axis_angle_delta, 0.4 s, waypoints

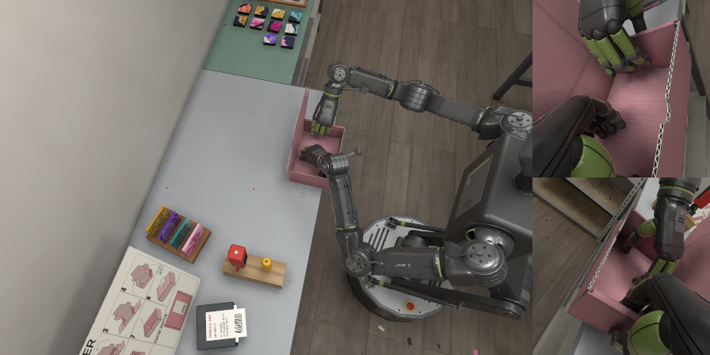R 577 -122 888, 1 -1 -100, -14 99 -1, 6, tips 16 38 122, 21 58 125, 5 60 125, -13 61 121, -28 88 109. L 553 19 867, 1 0 -100, -80 60 -1, 61, tips 14 -8 124, 21 -83 125, 4 -85 125, -13 -85 122, -28 -87 109. Base. Camera 432 629 2025, 20 -38 -90, -89 -45 -1

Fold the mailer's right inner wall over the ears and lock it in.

right position: 0.1 -0.3 2.8; rotation: -0.22 0.93 -0.30 0.6; gripper: 3.3; thumb: -0.1 -1.7 0.1; index: 0.0 1.3 0.1; middle: 0.0 1.1 0.1; ring: 0.0 1.0 0.0; little: 0.0 0.6 -0.3
left position: -0.1 0.2 -1.2; rotation: 0.60 0.77 -0.22 0.7; gripper: 5.9; thumb: 0.2 -0.2 0.0; index: 0.0 -0.1 0.0; middle: 0.0 0.0 0.1; ring: 0.0 0.1 0.0; little: 0.0 0.0 0.0
base: 0.0 0.0 0.0
